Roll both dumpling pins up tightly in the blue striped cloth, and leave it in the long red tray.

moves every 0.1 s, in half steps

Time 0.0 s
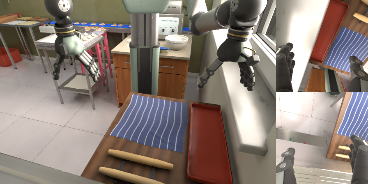C534 R444572389500600501600500501126t500425645i523574647m500574647r477574647e415475454 L572572371500600500400500500126t500576645i523426647m500426647r477426647e572544457

R500498504 L500498504
R505496514t500503500i500496500m500496500r500496500 Lt500496500i500504500m500504500r500504500
R510490529t500507500i500493500m500493500r500493500 Lt500492500i500508500m500508500r500508500
R517484553502498500500t500510500i500491500m500491500r500491500 Lt500490500i500510500m500510500r500510500
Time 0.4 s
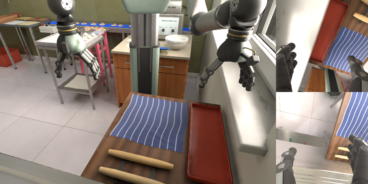C534 R445571393500600501600500501120t500430646i523568647m500568647r477568647e413475455 L572572371500600500400500500120t500570645i523432647m500432647r477432647e572544457

R525480575506498500500t500510500i500490500m500490500r500490500 Lt500490500i500510500m500510500r500510500
R530476590506498500500t500509499i500490499m500490499r500490499 Lt500491500i500510500m500510500r500510500
R534474602506498500500t500507499i500490499m500490499r500490499e476472526 Lt500493500i500510500m500510500r500510500
R537472608508498500500t500506500i500490500m500490500r500490500e484458527 L500500502t500494500i500511500m500511500r500511500
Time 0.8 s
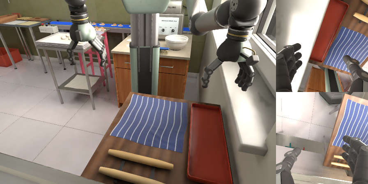C534 R452566413500600505600500503097t500440645i523555646m500555646r477555646e405470461 L571572371500600500400500500097t500560646i523445647m500445647r477445647e572544457

R539470612508498500500t500506500i500489500m500489500r500489500 Lt500494500i500511500m500511500r500511500
R537472610508498500500t500507500i500489500m500489500r500489500 Lt500493500i500511500m500511500r500511500
R537472610508498500500t500509500i500488500m500488500r500488500e495468520 L500498502t500492499i500511500m500511500r500511500
R534472602508498500500t500509500i500489500m500489500r500489500e503462518 Lt500491499i500511500m500511500r500511500
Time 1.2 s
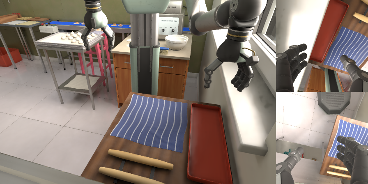C534 R459560437499600509600500505076t500447645i523541647m500541647r477541647e401463467 L571572371500600500400500500076t500552645i523458647m500458647r477458647e572544457

R532474594508498500500t500510500i500489500m500489500r500489500e503478512 Lt500491500i500512500m500512500r500512500
R529480576508498500500t500510500i500495500m500495500r500495500e500490506 Lt500490500i500512500m500512500r500512500
R519486555t500510500i500495500m500495500r500495500e502492504 Lt500490500i500511500m500511500r500511500
R512492531t500510499e502496500 L498498502t500490500i500505500m500505500r500505500
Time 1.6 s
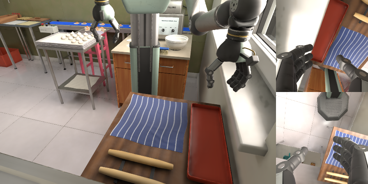C534 R464556452499599513600500506058t500458645i523533647m500533647r477533647e401459470 L571572371500600500400500500052t500542645i523472647m500472647r477472647e572544456

R505496514502500500500t500506500i500499500m500499500r500499500 Lt500490500i500505500m500505500r500505500
Rt500508498i500495499m500495499r500495499 Lt500489500
Rt500501500i500499500m500499500r500499500 Lt500489500i500502500m500502500r500502500
Rt500503500 Lt500492498i500505499m500505499r500505499
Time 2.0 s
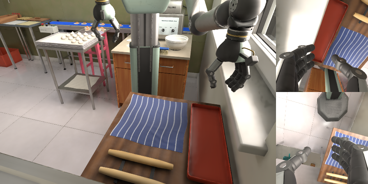C534 R464556453499599514600500506049t500464644i523531646m500531646r477531646e401459470 L571572371500600500400500500038t500530645i523475647m500475647r477475647e571543457

R502498502 Lt500499500i500500499m500500499r500500499
Ri500501500m500501500r500501500 L502498504t500498500i500499500m500499500r500499500
R504496504 L502498506t500498500
hold
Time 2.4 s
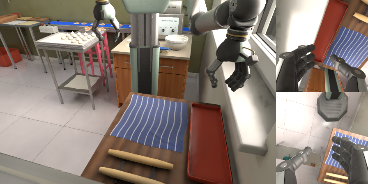C534 R465556453499599514600500506048t500466645i523532646m500532646r477532646e401459470 L571572371500600500400500500035t500528645i523475647m500475647r477475647e572544457

L502498504
Lt500499500
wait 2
B500495505
B499486512
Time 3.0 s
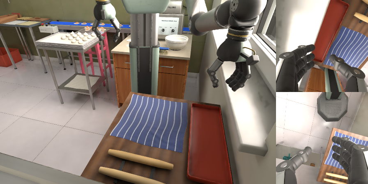C534 R465556452499599514600500507048t500466645i523532646m500532646r477532646e401459469 L572572372500600500400500499034t500527645i523475647m500475647r477475647e571544457

B499476520
B499468527
B499460534
B499454539
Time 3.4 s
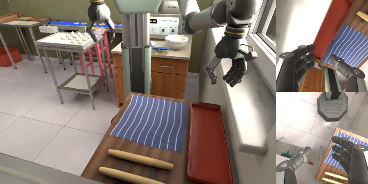C534 R458556449498599514599500516048t500466645i523532646m500532646r477532646e394459461 L572572378500600500401500490034t500527645i523475647m500475647r477475647e565544462

B499448544
B500442550
B500439553
B500437555
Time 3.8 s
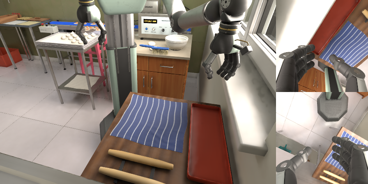C534 R448556441495599513595500531048t500466645i523532646m500532646r477532646e383459444 L572572389500600500403500474034t500527645i523475647m500475647r477475647e552544471

B500435556
B500435556
B499436555
L500498502 B499439552
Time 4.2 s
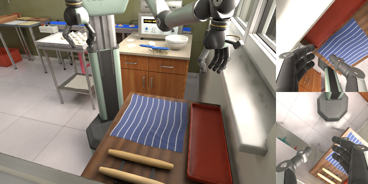C534 R438556430493599512589500547048t500466645i523532646m500532646r477532646e374459422 L569572400500600500409500458034t500527645i523475647m500475647r477475647e536544478

B500444548
B500448545
B499455540
B499461534
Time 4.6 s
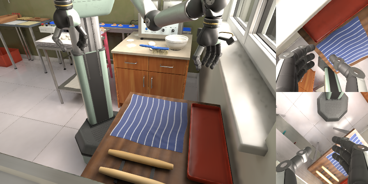C534 R432556421492599511582500558048t500466645i523532646m500532646r477532646e370459404 L566572408500600500415501447034t500527645i523475647m500475647r477475647e522544481

B499469526
B499477520
B499487512
hold
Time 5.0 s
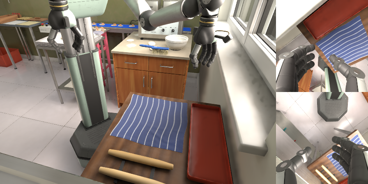C534 R430556417492599511579500562048t500466645i523532646m500532646r477532646e368459395 L564572412501600500418501442034t500527645i523475647m500475647r477475647e516544482

hold
hold
hold
hold
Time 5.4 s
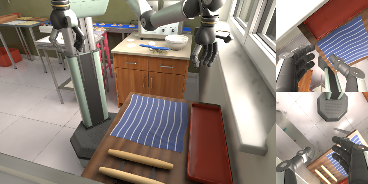C534 R431556418491599511579500562048t500466645i523532646m500532646r477532646e368459395 L565572412500600500418500442034t500527645i523475647m500475647r477475647e516544482

hold
L498498502500502498500
L504496500500508494500
L512492495501522486500
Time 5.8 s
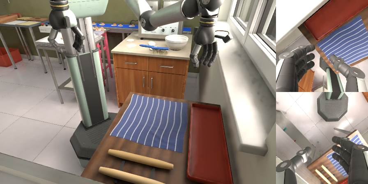C534 R430556418491599511579500562048t500466645i523532646m500532646r477532646e368459395 L565572411503600500417502445034t500527645i523475647m500475647r477475647e516544483

L517488489505536476500
L519484479508550467500
L518482471512564463500
L514480463515578457500
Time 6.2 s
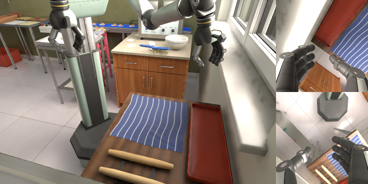C534 R430556418491599511579500562048t500466645i523532646m500532646r477532646e368459395 L570568406529596501405529487034t500527645i523475647m500475647r477475647e518543483

L505484458521588455500
L493490452529598454500
L481502453537604454500e520488507
L467520456543608457500
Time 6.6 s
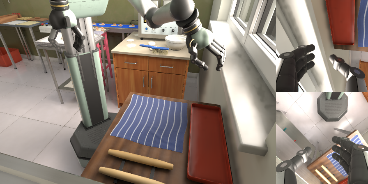C534 R430556418491599511579500562048t500466645i523532646m500532646r477532646e368459395 L568568394558581489440552561034t500527645i523475647m500475647r477475647e522542486

L451538459546606463500
L439552460540598469500
L430566468535590480500e519486509
L427578484535582486500e518486507
